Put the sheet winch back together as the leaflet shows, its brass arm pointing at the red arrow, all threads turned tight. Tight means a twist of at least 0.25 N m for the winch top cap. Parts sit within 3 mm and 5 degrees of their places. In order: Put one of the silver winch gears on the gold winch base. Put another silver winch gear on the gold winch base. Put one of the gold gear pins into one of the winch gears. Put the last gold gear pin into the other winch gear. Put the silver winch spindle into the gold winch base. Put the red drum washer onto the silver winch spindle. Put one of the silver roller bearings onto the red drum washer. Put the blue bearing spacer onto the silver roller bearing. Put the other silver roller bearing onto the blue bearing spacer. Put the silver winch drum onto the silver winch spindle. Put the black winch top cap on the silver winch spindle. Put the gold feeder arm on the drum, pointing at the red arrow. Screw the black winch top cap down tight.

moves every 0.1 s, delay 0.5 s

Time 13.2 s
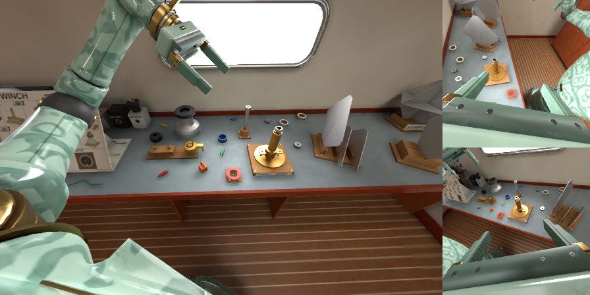C546 R589533287455562564583503556110e631551205 L497534337574562474467501406110e411548321 E526546

hold
B501500501
B503499503
R500500500 L500500500 B505498507
R500500500 B508497510
B511496514
B513495517
B515494520
B518493522
B520493525
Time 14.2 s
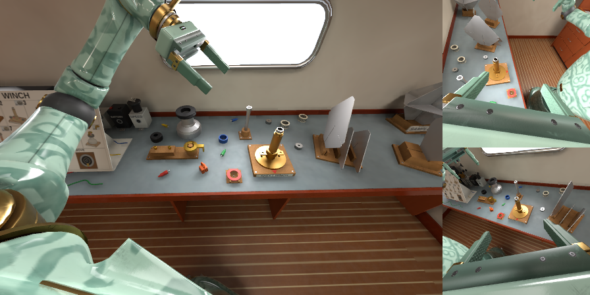C546 R589533287455562564583503556110e631552205 L498534337574562474467501406110e411548321 E526546

B522492527
B523492530
B524491531
B526491533
B527491533
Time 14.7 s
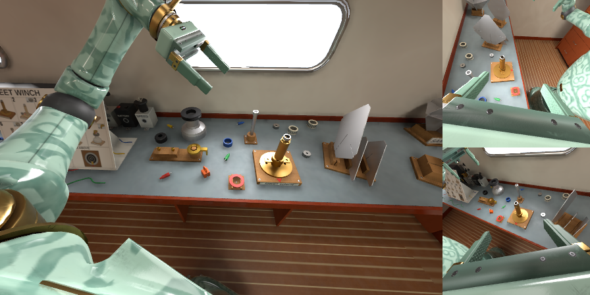C546 R588533287455562564583503556110e630552203 L498534337574562475467501406110e412548321 E526546

B527490534
B527490534
B527490535
B527491534
B526491533
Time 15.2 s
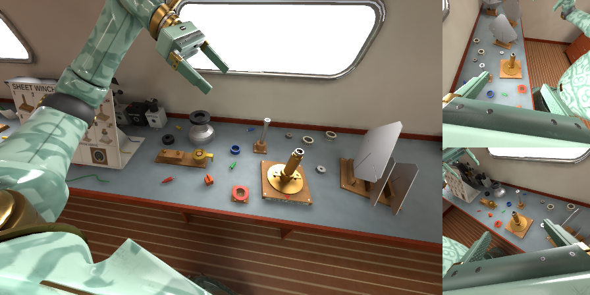C546 R588533287455562564583503556110e631551205 L497534337574562475467501406110e411548321 E526546

B525491532
B524491530
B523492528
B521493526
B519493525
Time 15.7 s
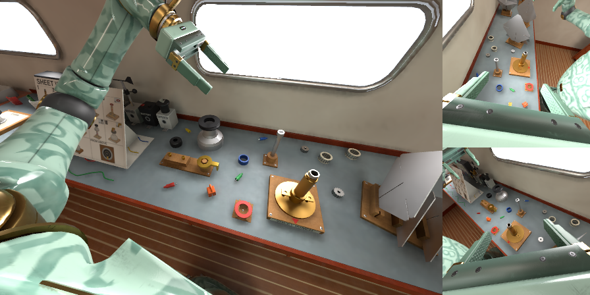C546 R588533287455562564583503556110e631551205 L497534337574562474467501406110e411548321 E526546

B517494522
B514495519
B512495515
B510496512
B507497509
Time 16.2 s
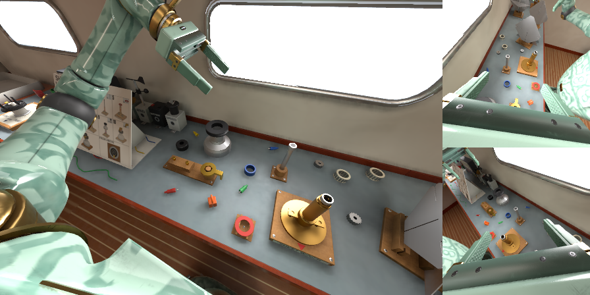C546 R588533287455562564583503556110e631551205 L498534337574562474467501406110e411548321 E526546

B504499506
hold
hold
hold
hold
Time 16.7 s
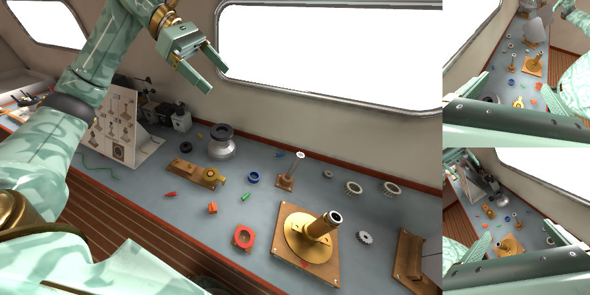C546 R588533287455562564583503556110e630551205 L497534337574562474467501406110e411548321 E526546

hold
hold
R499496499e500495497 L499496499
R499489498e500484492 L499489498e496486497
R499481497e499474489 L499481497e495476495
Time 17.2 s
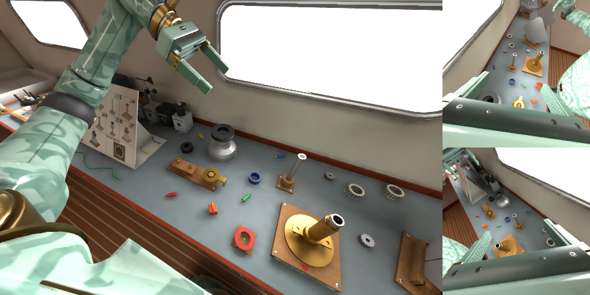C546 R588533287455562564583503556110e631551205 L498534337574562474467501406110e411548321 E526546

R499474497501500500500e498469490 L499474497501500500500e497470494
R500470498e497467493 L500470499e499468494
R500474500e497470494 L500474500e499470495
R500478500e497473495 L500478500e499474495
R500480501e497476495 L500481500e499476495
R500479500e497475496 L500480500e499475495
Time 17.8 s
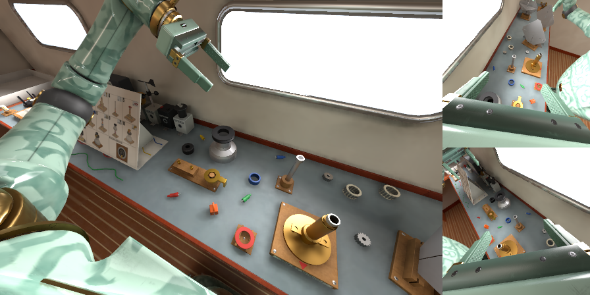C546 R589531288455562564583503556110e632548204 L498533338574562475467501406110e411545322 E526546

R500482500e497476495 L500482501e499476495
R501489501e498481494 L500488501e498481495
Re499490496 L500497501499500500500e498490497
R501500500499500500500 L500501501
R500500500
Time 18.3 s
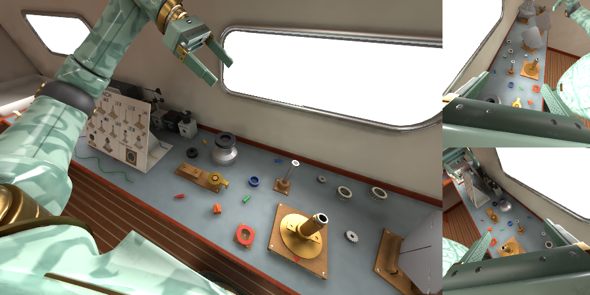C546 R591531293454562564583503556110e632547206 L500533342574562475467502406110e413544324 E526546

hold
hold
E494501
E474506
E444514
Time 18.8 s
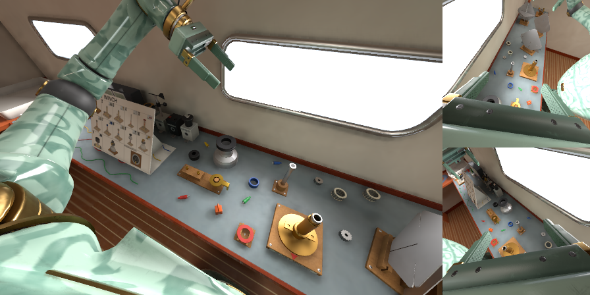C546 R593533295454562564583504556110e632545206 L502535345574562474467501406110e413542324 E526546

E418520
E409522
E424518
E452511
hold
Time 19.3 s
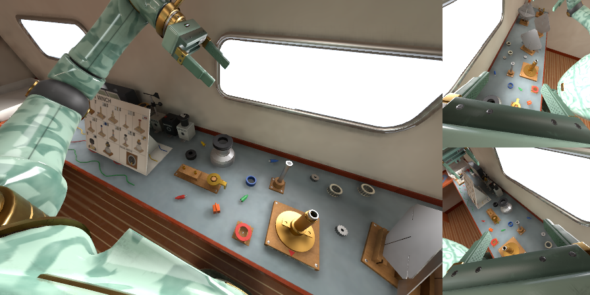C547 R586533303449562560578504563110e634545218 L491534345576562481475501403110e405541316 E521547

hold
hold
hold
hold
hold
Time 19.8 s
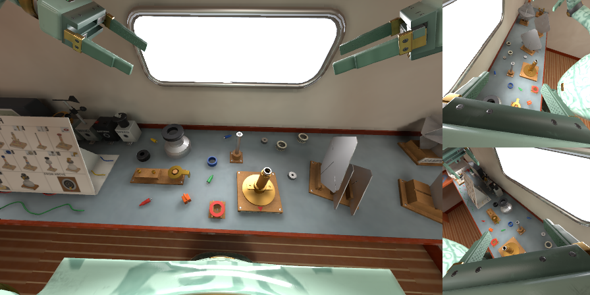C552 R555531329432562539552504585110e629543265 L452533336578562508509501400110e381540280 E501552

L508505500
L517511501500501501500
L529519502500501502500
L538525502500502502500
L543529502500502502500
L544530503500502502500
L544531503500503502500
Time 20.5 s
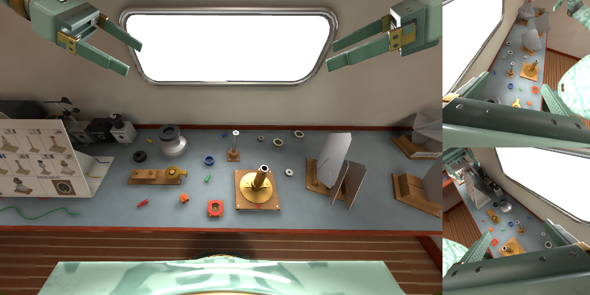C552 R554531330431562538551503586110e629543267 L452534336578562509511501401110e380540278 E500552

L544531503500503502500
L544531502501502502500
L544531502501502502500
L544531501500502502500
L544532501500502502460
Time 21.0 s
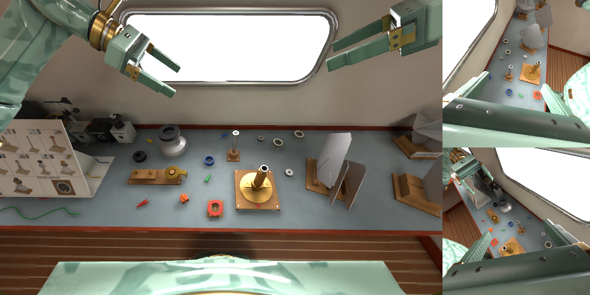C552 R554531330431562538551503586110e628543267 L475550338575566505506500400110e391547288 E500552

L544532500500502501460
L544531500500501501460
L543531499500501501476
L543531499501501501500
L544532499501501500500
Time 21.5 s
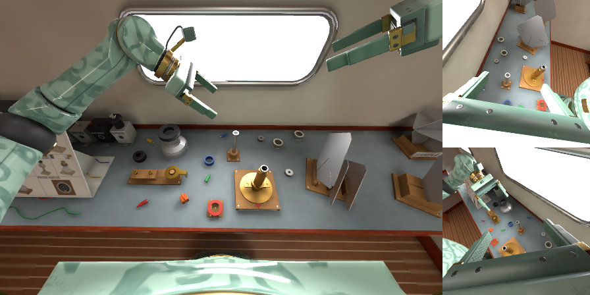C552 R554531330431562538551503586110e628543267 L499567339573569501502500400109e406554296 E500552

L544532498e538518501
L543532497e539518499
L543532497
L543533496500500499500
L542533494
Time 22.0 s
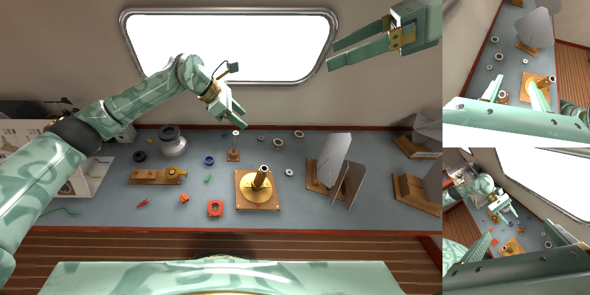C552 R554531330431562538551503586110e628543267 L519582339572570499499500400054e421560300 E500552

L540534491501500499500
L539534489501500499500
L537535485501499498500
L534535481
L530535478500499499500
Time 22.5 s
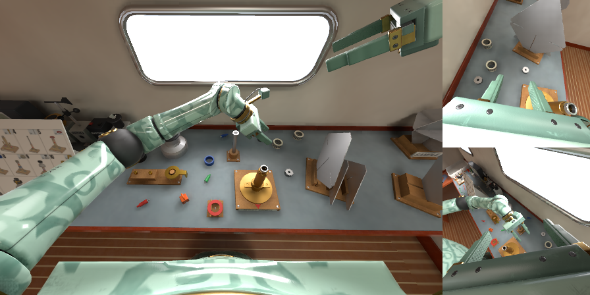C552 R554531330431562538551503586110e628543267 L543600338572569498498500400054e441568299 E500552

L525531478500499499500
L517523483
L510515489
L505507495
hold
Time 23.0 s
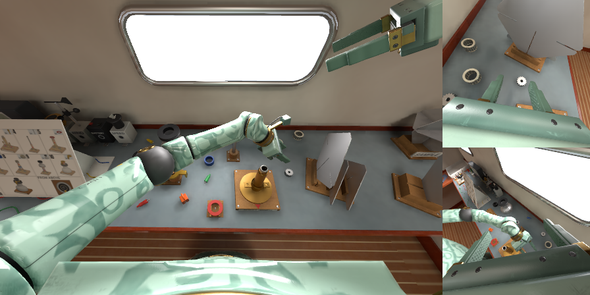C552 R554531330431562538551504586110e628543267 L562619330574568499498500400054e460576293 E500552

hold
hold
hold
hold
L499499500
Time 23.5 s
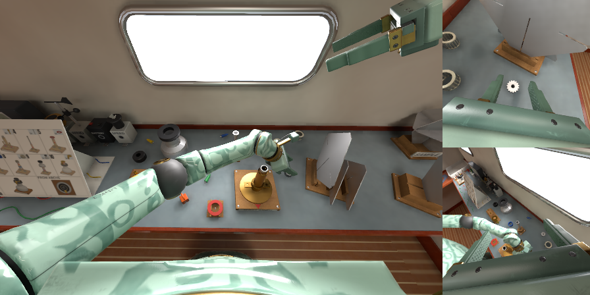C552 R554531330431562538551504586110e628543267 L570628323574567499499500400054e468580286 E500552

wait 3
L501508500
L503516501
L503522501
L503523501500500499500
L501520500
L500513500500500500500
L499507500
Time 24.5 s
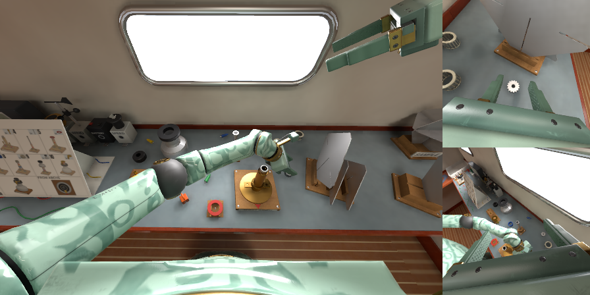C552 R554531330431562538551504586110e628543267 L569629324574567499499500400054e469580286 E500552

hold
hold
L500499500500500500460
L500499500500500500460
L500499499500500500460
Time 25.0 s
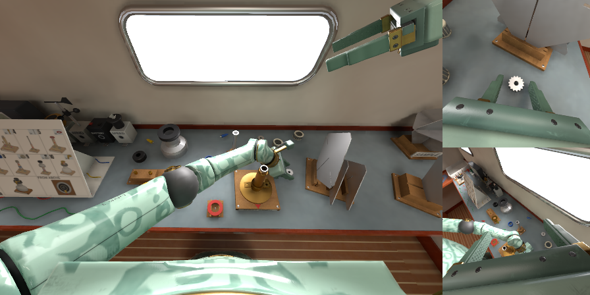C552 R554531330431562538551504586110e628543267 L570640324574567499499500400054e476581281 E500552

L500499499500500500490
L500500500500500500490
L500499500500500500490
hold
hold
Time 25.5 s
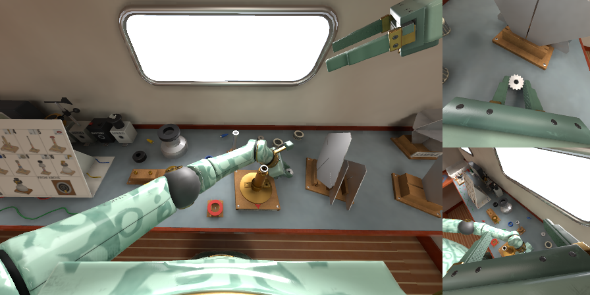C552 R554531330431562538551504586110e628543267 L570640324574567499499500400030e476580281 E500552

hold
hold
hold
L500491500
L499480500
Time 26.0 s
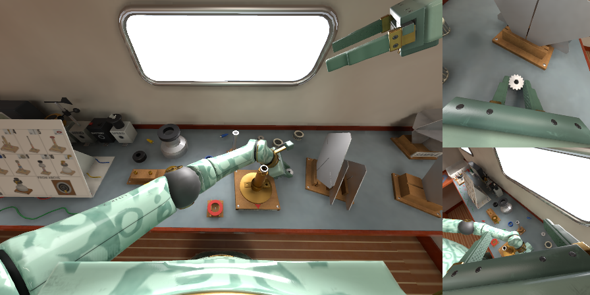C552 R554531330431562538551504586110e628543267 L570640324574567499499500400030e476580281 E500552

L495468503500501500500
L491458508
L487454512500502500500
L484453514
L476456513500502500500
R499501500 L468461509
R498507505500503500500 L460469502499501499500
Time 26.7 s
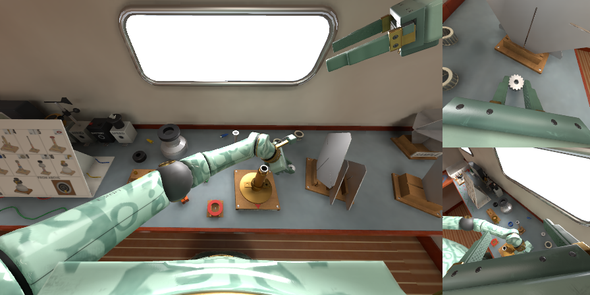C552 R554531330431562538551504586110e628543267 L569631325574567499498500400030e472580285 E500552

R497516510500506499500 L455477495499501499500
R497530516499510498500 L451486489e448506501
R497541520499513497500 L450492485
R497547521499516497500 L450501481
R497549522498518497500 L452508478499500500500
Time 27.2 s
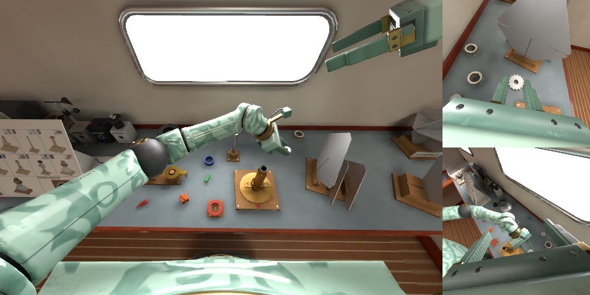C552 R554531330431562538551504586110e628543267 L557608331574567497496500400030e457572295 E500552

R497550521498519497500 L458518476
R498549521498519497460 L465527474499499500500
R499548520497519497460 L474535473
R499547519497519497460 L480540473500499500500
R498546519498519498500 L486540475500499500500
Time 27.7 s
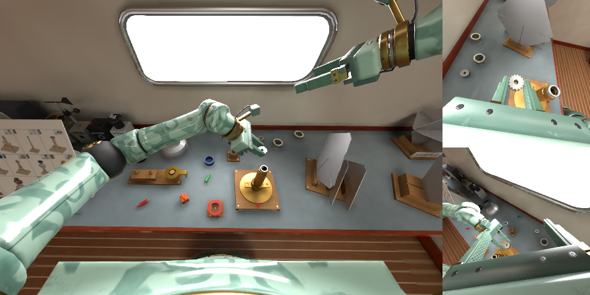C552 R552553341445566552571503570110e628550266 L529604323574567497496500400030e424576294 E500552

R498546519498519498500 L490537478500498500500
R499547518497520498469 L495528486
R499546518497520498500e481510518 L499518493
R497545517497518498500e487483524 L501509497
R498542517497517499500e487463530
